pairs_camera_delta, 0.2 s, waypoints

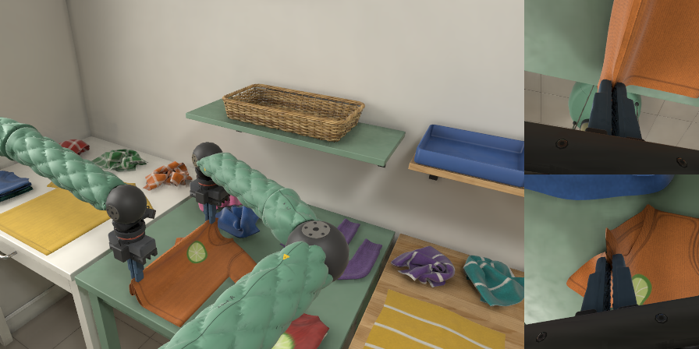R -160 136 1195, -3 89 46, 86 26 -44, 5. L -311 251 965, -3 89 46, 87 26 -43, 3. Base. Camera 1558, 3 -89 -46

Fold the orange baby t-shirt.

R: position x=+24 y=-18 z=-25 rotation rx=-0.1 ry=-0.2 rz=-0.3 grip=+1 | L: position x=+25 y=-18 z=-25 rotation rx=-0.1 ry=+0.1 rz=-0.3 grip=-3 | base forward=+0 left=+0 turn_left=+0.0
